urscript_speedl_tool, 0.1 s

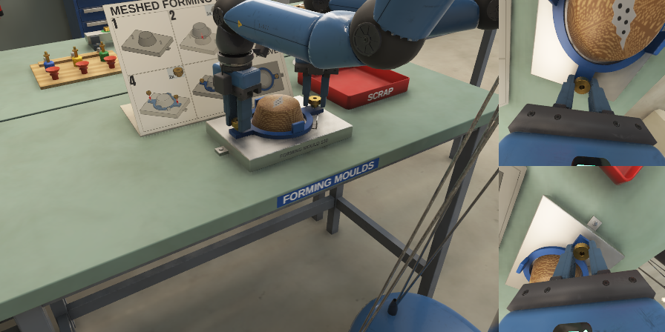R 144 416 910, 0 100 0, 98 0 -21, 28. L -32 416 806, 0 100 0, 68 0 -74, 29. Base. Camera 478, -1 55 84, 100 2 0

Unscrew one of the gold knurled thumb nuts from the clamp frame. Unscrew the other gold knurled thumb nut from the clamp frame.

speedl(in_tool([0.000, 0.000, 0.000, -0.01, 0.00, -2.02]), a=5) # right
rq_move(255) # right
speedl(in_tool([0.000, 0.000, 0.000, -0.01, 0.01, -2.02]), a=5) # left
rq_move(254) # left
set_base([0.000, 0.000, 0.00])
